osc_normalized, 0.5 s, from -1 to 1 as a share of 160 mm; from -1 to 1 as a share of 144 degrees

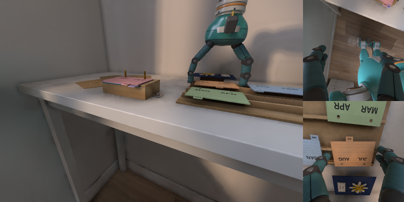R 542 -84 32, 0 2 -100, 14 99 2, 114, tips 0 -67 145, 12 65 146, -12 65 147. L 262 252 204, 0 0 -100, 0 -100 0, 126, tips 0 75 145, 12 -74 147, -12 -74 147. Base. Camera 185 20 89, 91 20 -35, 22 -98 0

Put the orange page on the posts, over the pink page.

[-0.003, 0.002, -0.031, 0.000, 0.000, 0.000, -0.65, 0.000, 0.041, 0.000, 0.000, -0.034, 0.000, 0.000, -0.025, 0.000, 0.000, 0.000, 0.000, 0.000, 0.000, 0.000, -1.00, 0.000, 0.000, 0.000, 0.000, 0.000, 0.000, 0.000, 0.000, 0.000, 0.000, 0.000, 0.000]
